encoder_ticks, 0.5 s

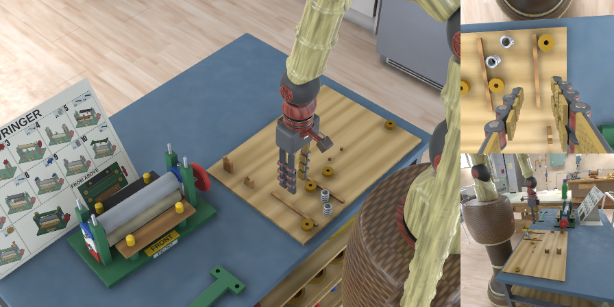R joints 1 6 50 110 2 14 -2, 406 -7 987, 0 1 -100, 1 100 1, 36. Torso joints 413. Base. Camera -245 782 2110, 52 -47 -71, -70 -71 -4
2065,2121,2611,3303,2069,2205,2021,36,413,0,0,2048

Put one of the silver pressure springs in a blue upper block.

2162,2123,2670,3353,2042,2094,1942,36,413,0,0,2048
